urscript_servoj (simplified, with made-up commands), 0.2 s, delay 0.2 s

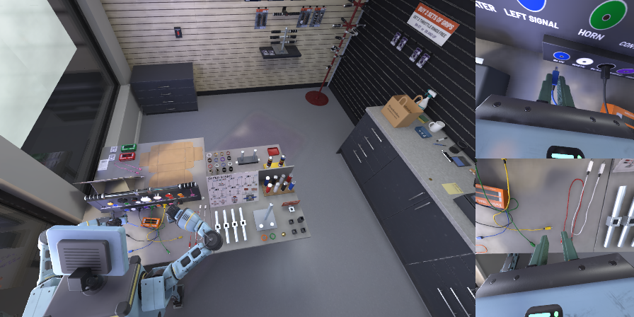R joints 132 67 -111 122 -85 82 -138, 412 -313 248, 7 2 -100, 20 -98 -1, 26. L joints 108 27 -127 99 -145 54 -76, 570 154 54, 62 1 -79, 1 -100 -1, 12. Torso joints 466. Base. Camera -70 -601 1642, 56 -11 -82, -15 -99 3
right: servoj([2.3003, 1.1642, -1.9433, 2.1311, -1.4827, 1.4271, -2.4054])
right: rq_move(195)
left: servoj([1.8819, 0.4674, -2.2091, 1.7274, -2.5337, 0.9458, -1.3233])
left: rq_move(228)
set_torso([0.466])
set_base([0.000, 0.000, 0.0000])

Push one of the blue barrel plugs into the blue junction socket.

left: servoj([1.8787, 0.4474, -2.2022, 1.6784, -2.5201, 0.9177, -1.3478])
left: rq_move(255)
set_base([0.000, 0.000, 0.0001])
